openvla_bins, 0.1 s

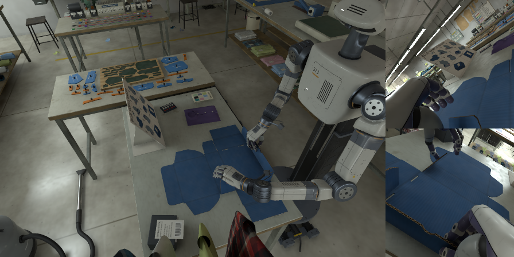R 344 112 1230, 17 81 56, -93 31 -17, 0, tips 16 36 122, 21 48 125, 3 48 123, -12 47 121, -28 49 109. L 148 232 1083, -37 35 86, 65 76 -3, 52, tips 15 -14 124, 21 -80 125, 4 -81 125, -12 -81 122, -27 -83 109. Base. Camera 1799, -4 -70 -71

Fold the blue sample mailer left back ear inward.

128 128 128 128 128 128 0 128 128 128 128 128 128 128 128 128 128 128 128 128 128 128 126 130 139 127 129 127 135 128 128 128 128 128 128 128 128 128 128 128 128 128 128 128 128 128 128
